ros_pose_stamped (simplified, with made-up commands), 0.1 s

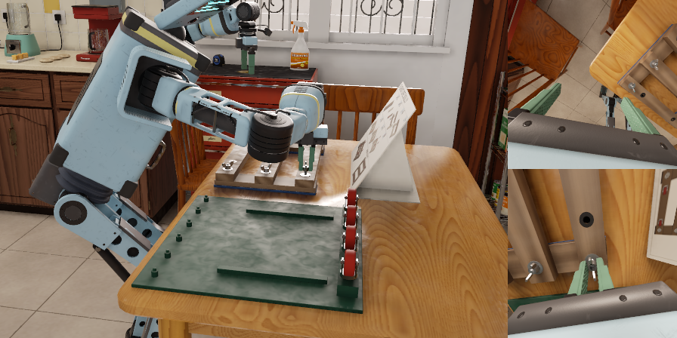R 479 -240 834, 0 1 -100, 95 -33 0, 17. L 449 377 1020, 1 0 -100, 0 -100 0, 110. Base. Camera -22 -1631 1338, 23 92 -33, 97 -24 2
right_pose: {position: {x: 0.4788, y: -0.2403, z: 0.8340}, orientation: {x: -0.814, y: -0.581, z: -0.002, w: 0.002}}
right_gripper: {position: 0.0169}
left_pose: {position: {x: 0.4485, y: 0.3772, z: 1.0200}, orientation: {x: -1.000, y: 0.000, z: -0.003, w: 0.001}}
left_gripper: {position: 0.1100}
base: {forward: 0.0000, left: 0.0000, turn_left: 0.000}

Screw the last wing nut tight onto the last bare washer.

right_pose: {position: {x: 0.4788, y: -0.2403, z: 0.8310}, orientation: {x: -0.839, y: -0.545, z: 0.001, w: 0.000}}
right_gripper: {position: 0.0090}
left_pose: {position: {x: 0.4487, y: 0.3770, z: 1.0199}, orientation: {x: -1.000, y: 0.000, z: -0.003, w: 0.002}}
base: {forward: 0.0000, left: 0.0001, turn_left: 0.000}
